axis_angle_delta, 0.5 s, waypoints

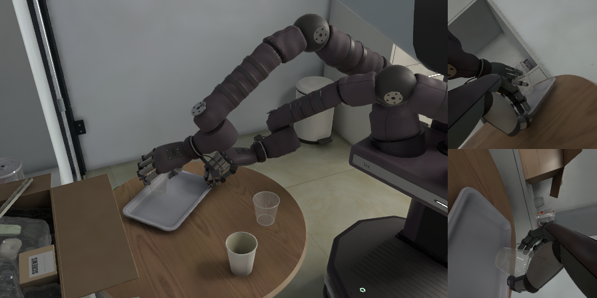R 739 -471 771, 7 -62 -78, 98 -11 17, 54, tips 16 6 140, 21 74 141, 4 75 140, -13 74 136, -27 73 121. L 592 -408 726, 60 -24 -77, -71 29 -64, 8, tips 15 -29 139, 21 -51 141, 4 -53 140, -12 -50 136, -27 -50 121. Camera 1219 451 1528, -52 -66 -55, -78 63 -2

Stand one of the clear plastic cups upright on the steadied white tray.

right position: 1.4 0.6 0.1; rotation: -0.67 0.53 0.52 17.9; gripper: 5.0; thumb: 0.0 0.1 0.0; index: 0.0 -0.2 0.0; middle: 0.0 -0.1 0.0; ring: 0.0 -0.1 0.0; little: 0.0 0.1 0.0
left position: -0.1 0.1 -0.4; rotation: 0.12 0.99 0.08 0.5; gripper: 0.0; thumb: 0.1 -0.7 -0.1; index: 0.0 0.4 -0.2; middle: 0.0 0.5 -0.2; ring: 0.0 0.2 0.0; little: 0.0 0.0 0.0
